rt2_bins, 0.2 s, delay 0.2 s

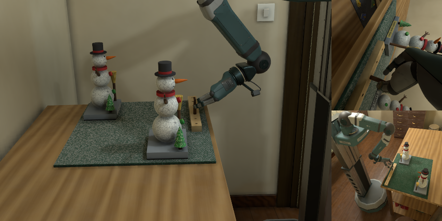R 381 58 66, 73 -38 -57, 47 88 0, 11, tips 15 28 124, 15 66 125, 6 44 74. Base. Camera 467 1360 517, 2 -94 -34, -100 -1 -3

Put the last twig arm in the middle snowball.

0 128 128 128 128 128 127 225 128 128 128 128 128 128 128 128 128 128 128 128
